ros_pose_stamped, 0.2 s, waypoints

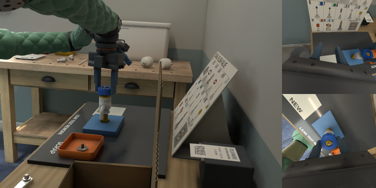R 629 -61 147, 0 0 -100, 86 -52 0, 50. L 696 129 204, 66 -36 -66, -47 -88 0, 42. Base. Camera 669 -1022 396, 8 96 -26, 100 -7 5
right_pose: {position: {x: 0.6293, y: -0.0608, z: 0.1465}, orientation: {x: 0.871, y: 0.491, z: 0.000, w: 0.000}}
right_gripper: {position: 0.0498}
left_pose: {position: {x: 0.6959, y: 0.1293, z: 0.2045}, orientation: {x: 0.883, y: -0.222, z: 0.401, w: 0.101}}
left_gripper: {position: 0.0418}
base: {forward: 0.0000, left: 0.0000, turn_left: 0.000}

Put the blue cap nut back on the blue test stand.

right_pose: {position: {x: 0.6291, y: -0.0607, z: 0.1401}, orientation: {x: 0.871, y: 0.491, z: 0.000, w: 0.000}}
right_gripper: {position: 0.0401}
left_pose: {position: {x: 0.6958, y: 0.1297, z: 0.2041}, orientation: {x: 0.882, y: -0.226, z: 0.401, w: 0.102}}
base: {forward: -0.0006, left: 0.0000, turn_left: 0.000}
